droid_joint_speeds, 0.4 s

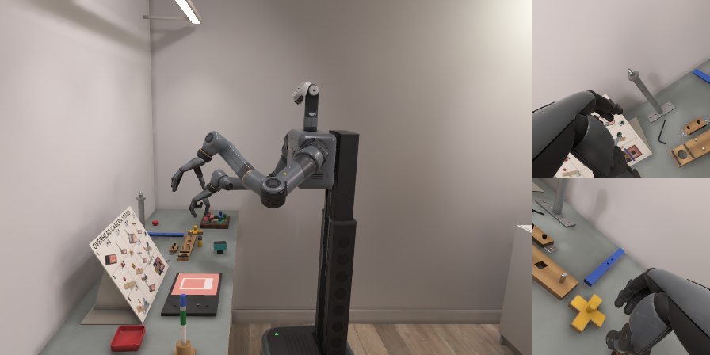R joints 7 36 -25 109 15 -67 37, 558 -239 97, -1 2 -100, 100 -1 -1, 35, tips 17 21 123, 26 73 125, 6 73 125, -13 40 66. L joints 44 50 -34 120 41 -93 56, 587 152 335, 0 0 -100, -100 0 0, 96, tips 17 13 122, 29 -106 123, 6 -107 125, -18 -107 121. Torso joints 744. Base. Camera 488 1769 716, -13 -97 -20, -99 13 3

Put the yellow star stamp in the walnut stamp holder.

[0.21, -0.36, -0.17, -0.28, -0.51, -0.29, 0.55, 0.63, 0.000, 0.000, 0.000, 0.000, 0.000, 0.000, 0.000, 0.000, 0.000, 0.000, 0.000, 0.000, 0.00, 0.00, 0.00, 0.00, 0.00, 0.00, 0.00, 0.00, 0.000, 0.000, 0.000, 0.000, 0.000, 0.000, 0.000, 0.000, 0.000, 0.000, 0.000, 0.000, 0.000, 0.000, 0.000, 0.000]
